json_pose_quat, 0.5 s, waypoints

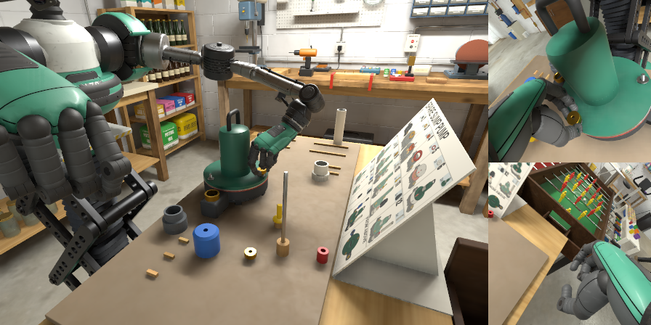R 536 -360 1124, 0 1 -100, 100 7 0, 14, tips 18 26 107, 17 68 108, 7 43 74, -10 41 66, -22 39 60. L 514 137 913, -17 2 -99, 59 81 -8, 18, tips 18 -28 125, 24 -61 126, 6 -59 125, -9 -40 63, -22 -39 57. Base. Camera 753 -484 1254, -38 82 -43, 91 41 -3
{"right": {"position": [0.536, -0.360, 1.124], "rotation": [0.003, -0.681, -0.732, -0.002], "gripper": 0.014, "thumb": [0.018, 0.026, 0.107], "index": [0.017, 0.068, 0.108], "middle": [0.007, 0.043, 0.074], "ring": [-0.010, 0.041, 0.066], "little": [-0.022, 0.039, 0.060]}, "left": {"position": [0.514, 0.137, 0.913], "rotation": [0.084, -0.311, -0.947, 0.016], "gripper": 0.018, "thumb": [0.018, -0.028, 0.125], "index": [0.024, -0.061, 0.126], "middle": [0.006, -0.059, 0.125], "ring": [-0.009, -0.040, 0.063], "little": [-0.022, -0.039, 0.057]}, "base": [0.000, 0.000, 0.000]}

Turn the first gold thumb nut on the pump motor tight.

{"right": {"position": [0.535, -0.360, 1.124], "index": [0.018, 0.067, 0.108], "ring": [-0.010, 0.040, 0.066]}, "left": {"position": [0.515, 0.139, 0.913], "rotation": [0.070, 0.090, -0.992, 0.046], "gripper": 0.017, "thumb": [0.015, -0.027, 0.124], "index": [0.024, -0.059, 0.126], "middle": [0.006, -0.059, 0.126], "ring": [-0.010, -0.040, 0.066], "little": [-0.021, -0.039, 0.059]}, "base": [0.000, 0.000, 0.001]}
